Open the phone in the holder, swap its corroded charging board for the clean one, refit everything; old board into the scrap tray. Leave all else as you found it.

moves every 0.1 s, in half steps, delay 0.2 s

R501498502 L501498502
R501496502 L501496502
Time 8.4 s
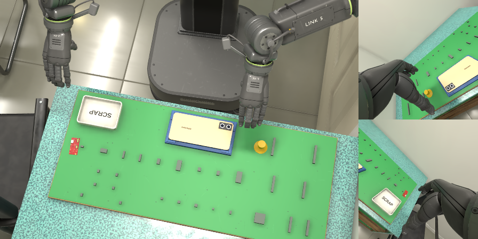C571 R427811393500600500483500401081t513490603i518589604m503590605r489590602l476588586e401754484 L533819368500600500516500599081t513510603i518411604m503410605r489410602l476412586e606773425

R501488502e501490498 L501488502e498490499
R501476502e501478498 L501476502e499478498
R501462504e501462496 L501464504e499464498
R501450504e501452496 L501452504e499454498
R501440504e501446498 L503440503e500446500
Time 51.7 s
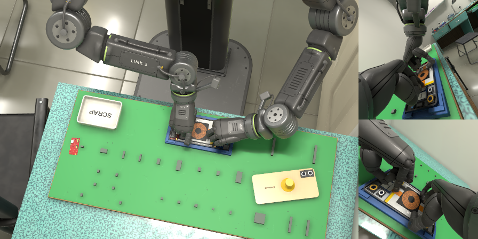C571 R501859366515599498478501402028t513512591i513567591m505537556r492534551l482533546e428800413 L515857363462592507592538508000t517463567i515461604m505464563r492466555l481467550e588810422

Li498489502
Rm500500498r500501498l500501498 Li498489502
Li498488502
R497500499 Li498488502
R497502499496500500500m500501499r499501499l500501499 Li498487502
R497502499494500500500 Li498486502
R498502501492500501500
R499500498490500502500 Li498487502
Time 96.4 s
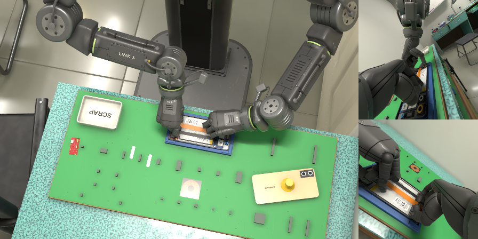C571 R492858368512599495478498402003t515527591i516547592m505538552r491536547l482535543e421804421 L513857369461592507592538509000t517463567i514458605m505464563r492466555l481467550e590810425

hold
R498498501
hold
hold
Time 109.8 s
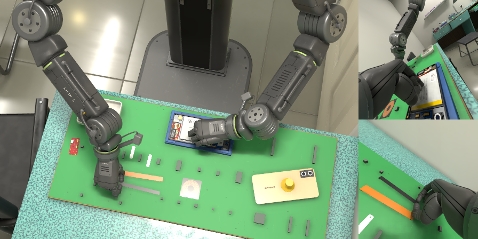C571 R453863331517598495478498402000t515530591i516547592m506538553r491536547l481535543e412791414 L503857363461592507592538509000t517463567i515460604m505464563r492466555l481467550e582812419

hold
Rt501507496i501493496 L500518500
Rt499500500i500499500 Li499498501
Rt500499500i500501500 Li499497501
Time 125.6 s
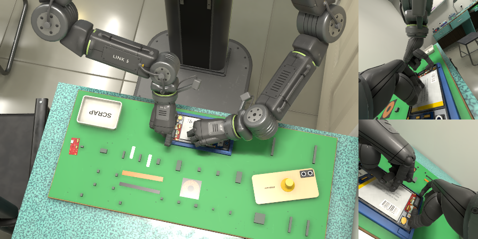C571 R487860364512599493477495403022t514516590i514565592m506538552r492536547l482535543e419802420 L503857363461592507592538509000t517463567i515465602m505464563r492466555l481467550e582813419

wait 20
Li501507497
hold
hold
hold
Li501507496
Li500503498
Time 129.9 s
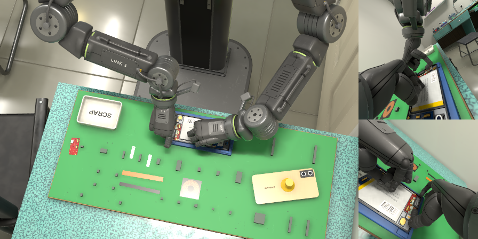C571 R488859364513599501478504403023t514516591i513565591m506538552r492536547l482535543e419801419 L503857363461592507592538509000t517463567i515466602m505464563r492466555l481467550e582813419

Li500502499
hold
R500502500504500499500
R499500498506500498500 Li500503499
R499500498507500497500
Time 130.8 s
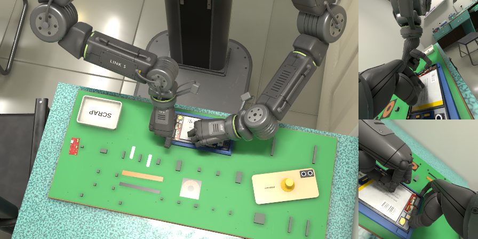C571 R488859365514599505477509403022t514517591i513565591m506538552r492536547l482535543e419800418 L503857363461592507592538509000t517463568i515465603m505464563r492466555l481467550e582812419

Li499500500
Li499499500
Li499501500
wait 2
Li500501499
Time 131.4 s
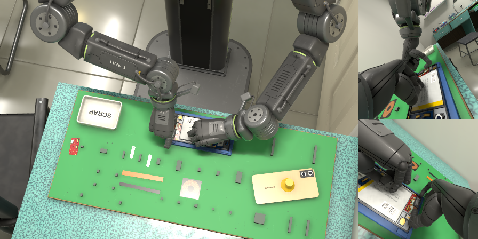C571 R488859364514599506478509403022t514516590i513565591m506538552r492536547l482535543e419800418 L503857363461592507592538509000t517463567i515464602m505464563r492466555l481467550e582812419

hold
Rt500511497i501490498 Li499501499
Rt500505498i501495499
Rt500499500i500501500
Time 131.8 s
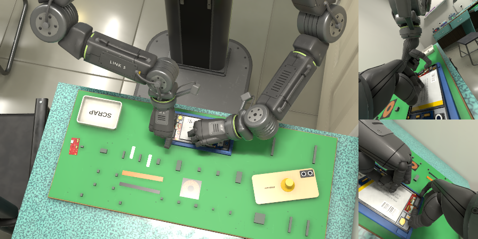C571 R488859364515599506478509403022t514516590i513565591m506538552r492536547l482535543e419800418 L503857363461592507592538509000t517463567i515464602m505464563r492466555l481467550e582813419

Li500502499
Rt500498500i500502500
Rt500498500i500502500
Rt500498500m500500501 Li500503499
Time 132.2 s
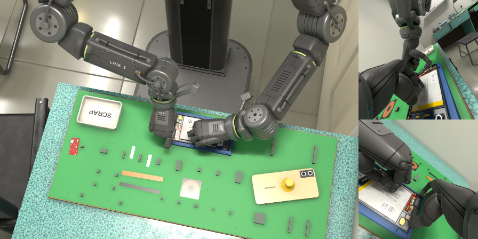C571 R487859364514599506477509403023t514516590i513565591m506538552r492536547l482535543e419800418 L503857363461592507592538509000t517463567i515465602m505464563r492466555l481467550e582813419

Rt500498500m500499505r500498502l501498502
Rt499498500m500498506r500498505l500499504 Li500503498
Rm500499506r500499504l500499503
Rm500500505r500500503l500500505
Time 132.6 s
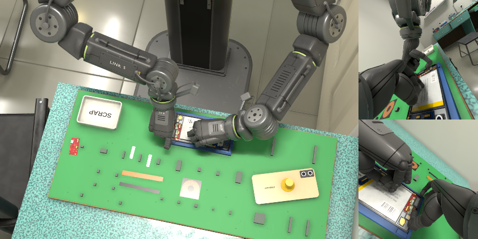C571 R487859364515599506477509403026t514513590i513567591m506536556r492534549l482533544e419800418 L503857363461592507592538509000t517463567i515465602m505464563r492466555l481467550e582813419

R500498500r500501503 Li500503499
Rm500501503
R500494500r500500503 Li500503499
R500492500 Li501505498
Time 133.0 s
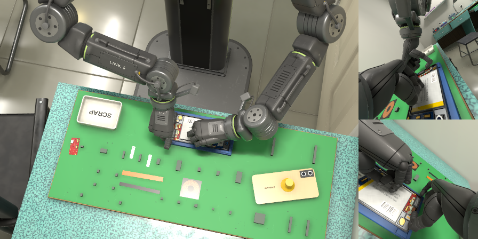C571 R487859364515599506478509403027t513512590i513567591m506536561r492535553l482533549e419800418 L503857363461592507592538509000t517463567i515465602m505464563r492466555l481467550e582813419

R499492496493500503500l500500501
R498496494479500506500
R499498496477500507500 Li501505497
R499500498
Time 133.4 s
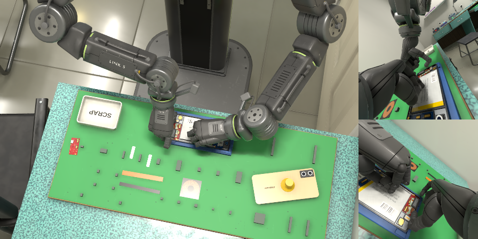C571 R487858364514599504477507403027t513512590i513567591m506537562r492534555l482533550e419800418 L503857363461592507592538509000t517463567i516466602m505464563r492466555l481467550e582813419

Li501504498
R500500500498500501500
hold
hold
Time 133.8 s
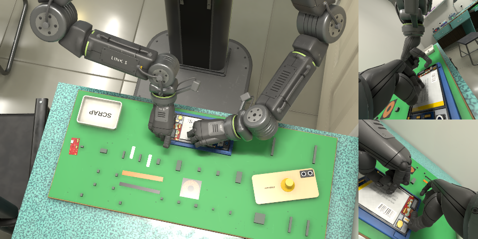C571 R487858363511599495477498403027t513512590i513567591m506537562r492534555l482533550e419801419 L503857363461592507592538509000t517463567i516466602m505464563r492466555l481467550e582813419

Rt501503500i500496501
Rt501504500
Ri500495500 Li500503498
Rt500503500i500495500
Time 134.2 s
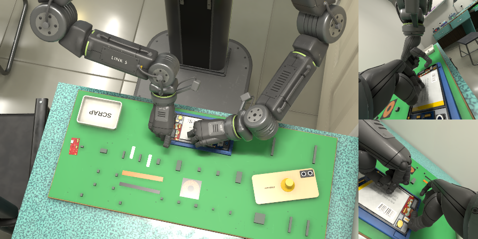C571 R487858364511599495477498403024t514514590i513564592m506537562r492534555l482533550e419801419 L503857363461592507592538509000t517463567i516466602m505464563r492466555l481467550e582813419

Li500502499
Ri500498500
Rt500499500i501498500
Rt500498500i500500499 Li500503498
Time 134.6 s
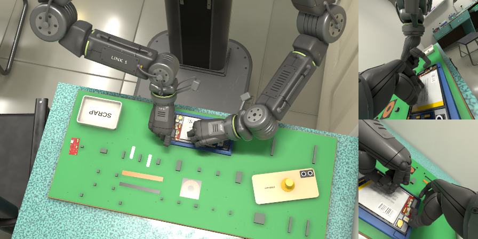C571 R487858364511599495477498403019t514517590i514560592m506537562r492534555l482533550e419801419 L503857363461592507592538509000t517463567i515465602m505464563r492466555l481467550e582813419

R502504499t500501500i500499500
R504510499500502500500t500506499i500495498m500500499r500500499l501500499
R506514500t500503500i500501500m499500500r500500501l501500500e511502496
R506510500498502501500
R504506500
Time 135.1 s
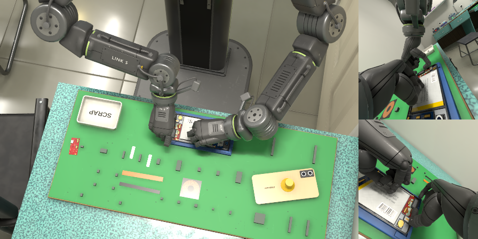C571 R487859364511599495477498403014t514520590i514557590m505537562r492534555l482533550e419802419 L503857363461592507592538509000t517463567i515465602m505464563r492466555l481467550e582813419

Ri500501501 Li501504498
hold
Li501505498
Ri500499500 Li501506498
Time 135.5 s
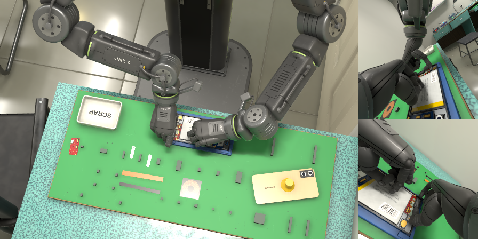C571 R488859364511599494476497403016t513520590i514560591m505537562r492534556l482533550e420802419 L503857363461592506592538509000t517463567i516465602m505464563r492466555l481467550e582812419

Rt501504500i500495500 Li501506497
hold
Ri500495500 Li501504498
Rt501503500i500501500 Li501503498
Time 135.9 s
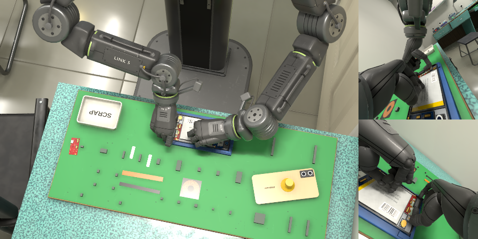C571 R488859364511599494476497403012t514522590i514557592m505537562r492534556l482533550e420802419 L503857363461592507592538509000t517463567i516467601m505464563r492466555l481467550e582812419

Rt500499500i500498499
Rt500502499i501495498m501500498r500500498l500500498
Rt500504498i501492497m501500497 Li500502499
Rr500500497
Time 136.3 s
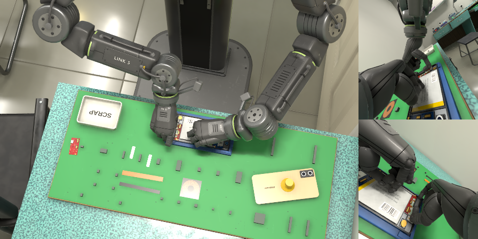C571 R488859364511599494476497403012t514522590i514557591m505537562r492534555l482533550e420802419 L503857363462592507592538509000t517463567i516467601m505464563r492466555l481467550e582812419

Rt500506498m500500497l500500498 Li500503499
Rr500500498
Rm500500497r500500498l500500498
hold
Rm500500497r500500498l500500498
hold
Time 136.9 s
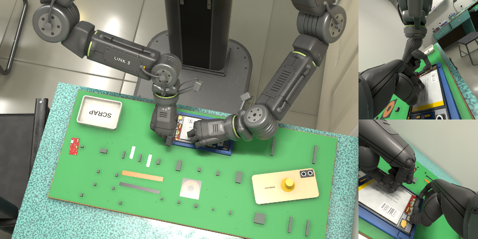C571 R488859364511599494476497403012t514522590i514557591m505537557r492534552l482533547e420802419 L503857363462592507592538509000t517463567i516467602m505464563r492466555l481467550e582812419

R500498500m500500498r500500498l500501498 Li500502499
R500490500 Li500501499
R498482494m500501498r499501498l500501498
R490474478 Li499500500
R475476456500498500500 Li499500500
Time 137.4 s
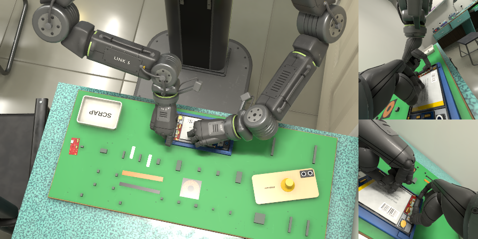C571 R488858364511599494476497403012t514522590i514557591m505537554r492534549l482534544e420801419 L503857363462592507592538509000t517463567i516467601m505464563r492466555l481467550e582812419

R461484429500496500500
R451496416498494501500t501506498r500501499e485470476 L501514504i499500500
R453512419e493476477 L501498502i499500500
R464524437500496500500 L503484503
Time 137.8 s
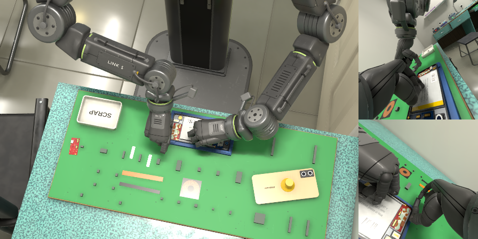C571 R482855354511599494478497402012t514522590i514556591m505538553r491535548l482535543e417798416 L503857363462592507592538509000t517463567i516466602m505464563r492466555l481467550e582812419

R478534463500498500500 L511472507i499499500
R491532486 L521468511i498497501
L532478518i499495502
L539490519i499495502
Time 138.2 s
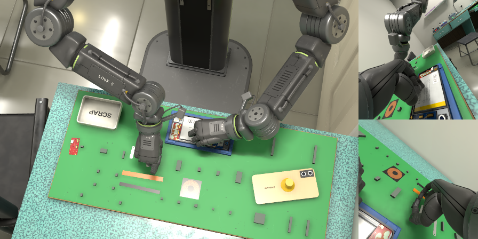C571 R478860345511599495480497402012t514522591i514556591m505538553r491536547l482535543e418796414 L504853363462592507592537509000t517463567i515465602m505464563r492466555l481467550e585812420

L536498516
R498502501 L527500509
L515500505
hold
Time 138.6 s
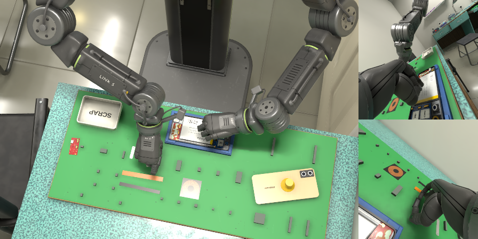C571 R478861345511599494480496402012t514522591i514556591m505538553r491536547l482535543e418797414 L511852365462592507592537509000t517463567i515460604m505464563r492466555l481467550e589810422

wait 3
L499500503
L499502503
L501502502
hold
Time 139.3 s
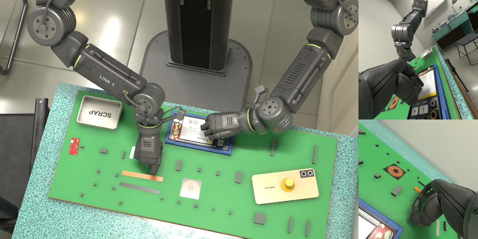C571 R478861345511599494480496402012t515522590i514556591m505538553r491536547l482535543e419797414 L511852366462592507592537509000t517463567i515460604m505464563r492466555l481467550e590809423

hold
hold
Rt499506498i501494498
Rt500503499i501497499
Rt500499500i500501500
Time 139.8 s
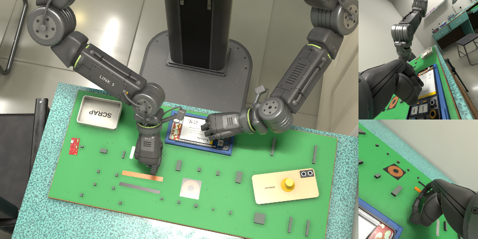C571 R478861345511599494480496402012t515522590i514556591m505538553r491536547l482535543e419797414 L512853366462592507592537509000t517463567i515460604m505464563r492466555l481467550e590809423

hold
Rt500498500i499502500
Rt500497500i500503500
Rt500496500i500504500
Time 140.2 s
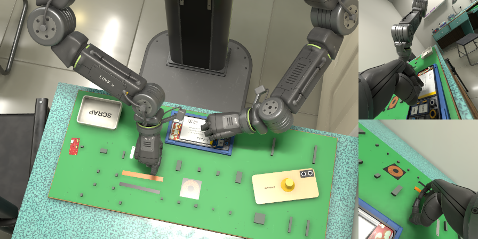C571 R478862345511599494480497402014t514521590i514557591m505538553r491536547l482535543e419797414 L512853365462592507592537509000t517463567i515460604m505464563r492466555l481467550e590809423

Ri500503500m500499504r500500503l500500502
Rt499499500m500498506r500499503l500499503
R499496503m500499507r500500504l500498505
R499494503m500500505r500500503l500499503
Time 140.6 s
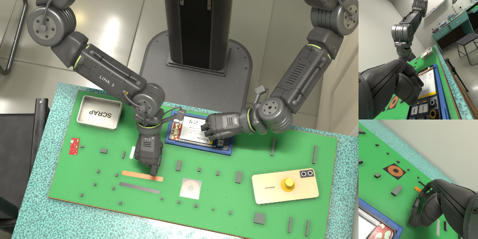C571 R478862345511599494480496402019t514518590i514561591m505537555r491535549l482535544e419797414 L512853366462592507592537509000t517463567i515460604m505464563r492466555l481467550e590809423

R499486503m500500504r500500503l500500503
R499480503
R499480503r500500502
Rl501500501
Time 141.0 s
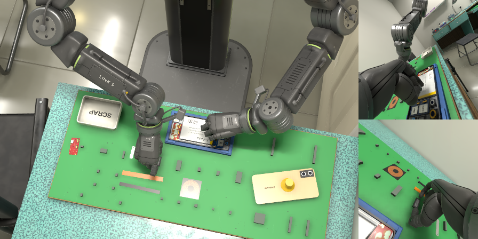C571 R478860345511599494480496402018t514518590i514561591m505536561r492535553l481533548e418796414 L512853365462592507592537509000t517463567i515460604m505464563r492466555l481467550e590809423

hold
Rr500499501
Rl500500501
hold
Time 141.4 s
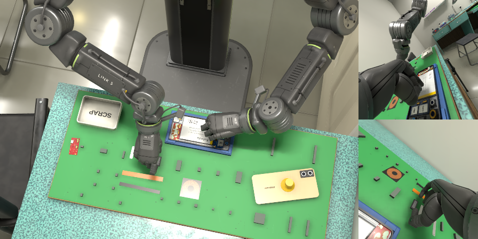C571 R478858345511599494480496402018t514518590i514561591m505536562r492534556l482533550e417796414 L512853365462592507592537509000t517463567i515460604m505464563r492466555l481467550e590809423

Rr500499501
hold
R500498504
hold
R500498504
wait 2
R499490503
R502482506
R511476519
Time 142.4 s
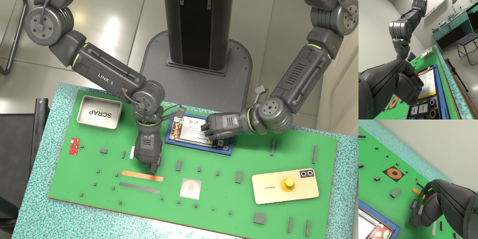C571 R478858346511599494480496402018t514518590i514561591m505536562r492533556l482533550e417796414 L512853365462592507592537509000t517463567i515460604m505464563r492466555l481467550e590809423

R527480537502500499500
R544488560504502499500e510510505
R558496576e518518508
R562500579503502497500e523522511
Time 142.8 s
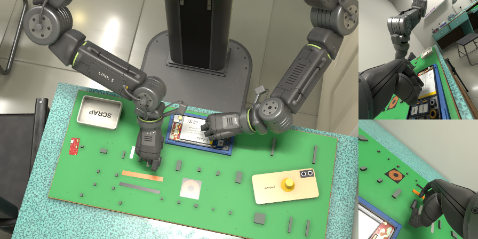C571 R480855349511599495480497402018t514518590i514561591m505536562r492533556l482533550e417797415 L512853365462592507592537509000t517463567i515460604m505464563r492466555l481467550e590809423

R558500574503502497500e526524512
R546500560e522520509
R535500547
R522500530502500499500
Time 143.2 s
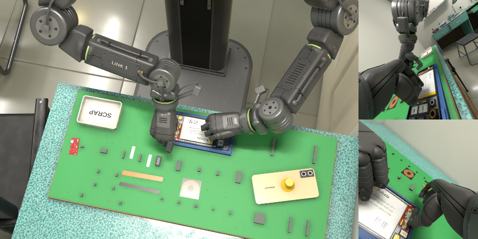C571 R490855362512599496478499402018t514518590i514561591m505536562r492533556l482533550e421800417 L512853366462592507592537509000t517463567i515460604m505464563r492466555l481467550e590809423

hold
hold
hold
hold
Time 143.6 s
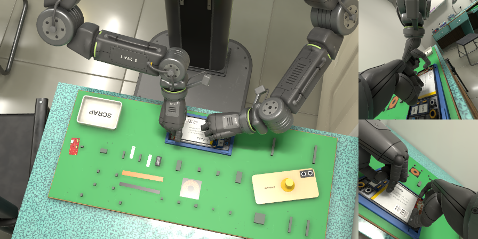C571 R494855366513599497478500402018t514518590i514561591m505536562r492533556l482533550e422802417 L512853365462592507592537509000t517463567i515460604m505464563r492466555l481467550e590809423

R489512504
R483524506500502500500
R481530507
R487524505
R493516503
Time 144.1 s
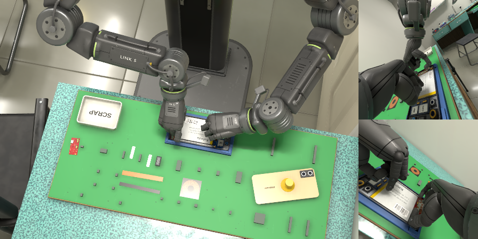C571 R493857367513599497478500403018t514518590i514561591m505536562r492533556l482533550e422802419 L512853365462592507592537509000t517463567i515460604m505464563r492466555l481467550e590809423

hold
R499502503
hold
Rt500500501i500499500
